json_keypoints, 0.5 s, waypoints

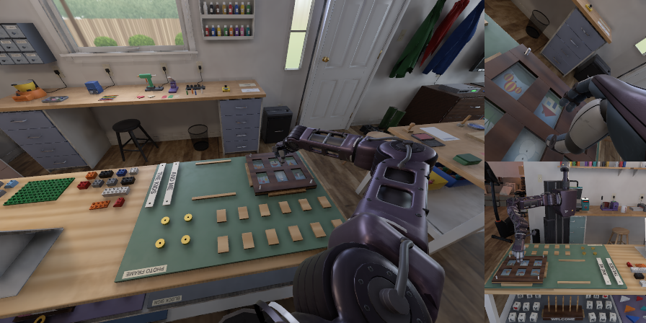R 442 -540 93, -1 -2 -100, 86 -52 0, 42, tips 12 12 104, 20 67 105, 5 67 105, -9 34 55, -18 33 50. Base. Camera 116 -57 564, 59 -48 -65, -63 -77 0
{"arm": {"points": [443.4, -537.4, 213.5, 415.5, -523.9, 93.4, 468.8, -556.2, 93.6], "thumb": [12.3, 12.1, 104.3], "index": [19.9, 66.9, 105.2], "middle": [5.5, 67.1, 105.2], "ring": [-8.5, 34.4, 54.9], "little": [-18.2, 32.9, 49.9]}, "base": [0.0, 0.0, 0.000]}

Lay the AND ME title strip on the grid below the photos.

{"arm": {"points": [443.5, -537.2, 219.6, 415.4, -523.5, 99.5, 469.0, -556.0, 99.7], "thumb": [12.4, 12.2, 104.4], "index": [19.9, 67.6, 105.2], "middle": [5.4, 67.8, 105.3], "ring": [-8.5, 33.4, 55.7], "little": [-18.0, 33.0, 50.3]}, "base": [0.0, 0.0, 0.002]}
